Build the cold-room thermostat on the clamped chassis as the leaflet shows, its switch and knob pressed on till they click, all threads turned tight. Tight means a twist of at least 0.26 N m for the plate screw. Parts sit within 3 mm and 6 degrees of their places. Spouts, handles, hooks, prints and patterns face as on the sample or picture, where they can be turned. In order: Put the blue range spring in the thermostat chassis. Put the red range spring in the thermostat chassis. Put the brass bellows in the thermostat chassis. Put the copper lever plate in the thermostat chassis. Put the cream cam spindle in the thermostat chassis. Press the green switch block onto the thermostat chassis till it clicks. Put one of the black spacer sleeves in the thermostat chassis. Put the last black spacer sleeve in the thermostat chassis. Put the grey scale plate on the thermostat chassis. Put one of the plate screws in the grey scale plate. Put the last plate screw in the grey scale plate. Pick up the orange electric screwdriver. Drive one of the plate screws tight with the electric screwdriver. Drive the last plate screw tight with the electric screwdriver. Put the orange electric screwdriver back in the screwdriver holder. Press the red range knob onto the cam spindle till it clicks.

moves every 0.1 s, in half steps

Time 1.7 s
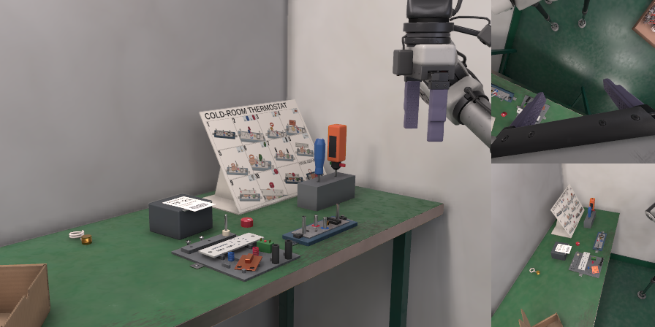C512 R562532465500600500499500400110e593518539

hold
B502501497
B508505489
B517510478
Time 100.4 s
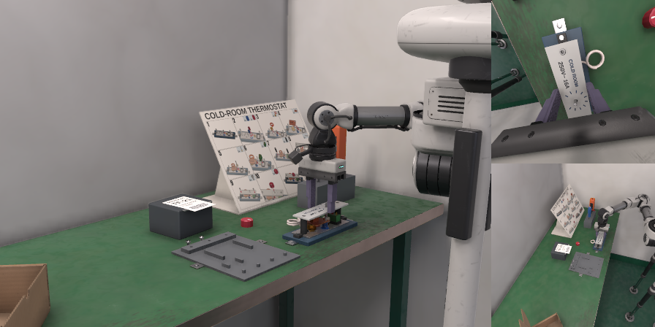C512 R543602599500600500428500570049e634546601

R497502497
R500502497
hold
R503502497
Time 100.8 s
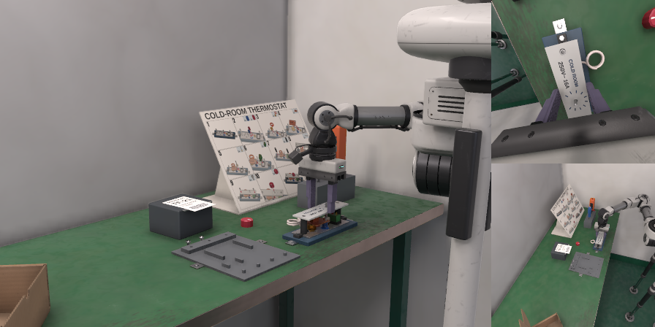C512 R543602599500600501428500570049e634546601

R503502500
hold
hold
R498502501
R498504501
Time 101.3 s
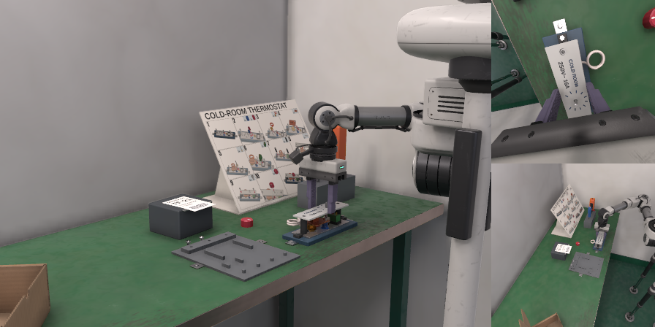C512 R544602599500600500428500570049e635547601

hold
R500504500
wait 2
R500504500502500499510
R500504500502500499509
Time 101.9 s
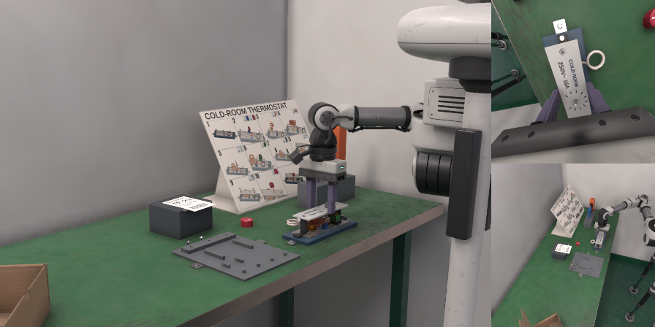C512 R544602599500600500428500570049e635547601

hold
hold
hold
hold
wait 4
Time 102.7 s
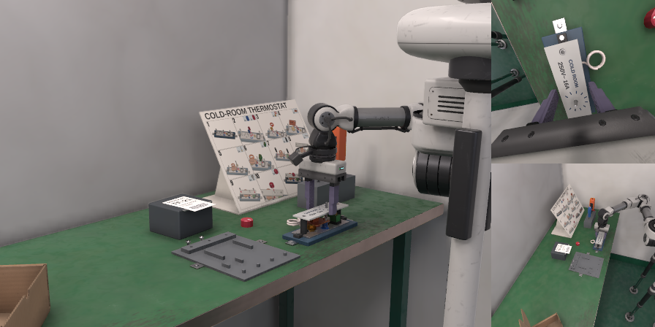C512 R544603599500600500428500570058e634547601

R500488500
R497474500
R492460496
R481458492500500500463
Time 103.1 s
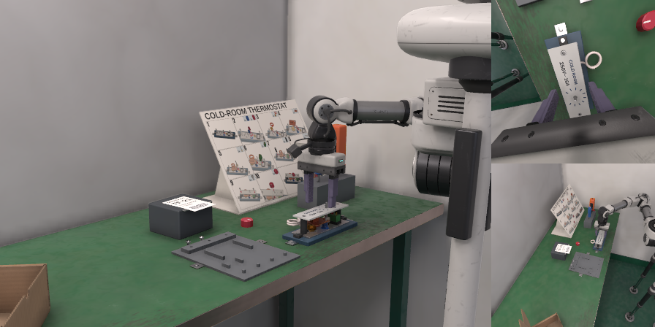C512 R542597598500600500428500570058e634544601

R456474484
R430494475
R408506467
R397510463
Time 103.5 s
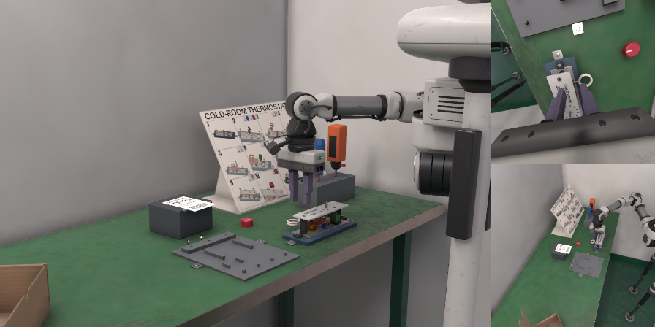C512 R527595593500600500428500570022e620541606

R396510461
R396510461498500501500
R395510460
R395510460500500500500
